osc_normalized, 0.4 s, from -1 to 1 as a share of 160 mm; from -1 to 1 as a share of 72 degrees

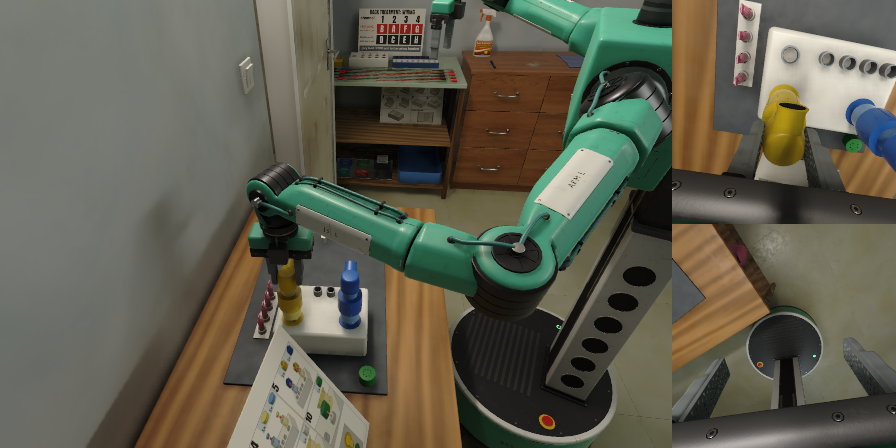R 495 -79 475, 0 0 -100, 0 -100 0, 110. L 554 621 204, 0 0 -100, -91 -41 0, 37. Base. Camera 197 1049 764, 39 -68 -62, -88 -48 -2

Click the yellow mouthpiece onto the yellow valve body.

[0.000, 0.000, 0.000, 0.000, 0.000, 0.000, -1.00, 0.003, 0.001, 0.003, -0.002, 0.001, 0.001, 0.07, 0.000, 0.000, 0.000]
